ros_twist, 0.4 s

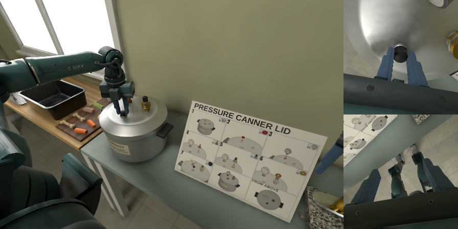R 393 -128 1156, 0 0 -100, -32 -95 0, 75. L 406 496 1044, 0 1 -100, 56 -83 -1, 23. Base. Head 35 38. Camera 100 49 1418, 65 45 -61, 57 -82 0

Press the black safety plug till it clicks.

right_twist: {linear: {x: 0.000, y: 0.000, z: 0.000}, angular: {x: 0.00, y: 0.00, z: 0.00}}
right_gripper: {position: 0.075}
left_twist: {linear: {x: 0.000, y: 0.000, z: -0.002}, angular: {x: 0.00, y: 0.00, z: 0.00}}
left_gripper: {position: 0.038}
cmd_vel: {linear: {x: 0.000, y: 0.000}, angular: {z: 0.000}}
head: {pan: 0.00, tilt: 0.00}
